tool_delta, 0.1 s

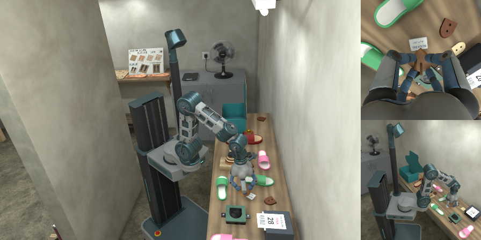R 208 986 992, 10 99 -4, -13 -3 -99, 40, tips 0 -28 158, 26 0 158, 0 31 158, -28 0 157. Base. Camera 1073, -5 50 87, 99 11 0

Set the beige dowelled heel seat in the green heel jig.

R475558503501492501485t500519492i471500485m500471487r527500486 B500500500
